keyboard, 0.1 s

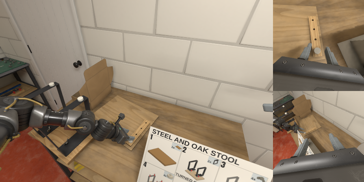R 391 251 280, -47 57 67, 82 0 57, 70. L -39 640 443, 55 74 39, 58 0 -81, 46. Base. Camera 723, 0 60 80, 100 0 0

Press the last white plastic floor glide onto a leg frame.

-
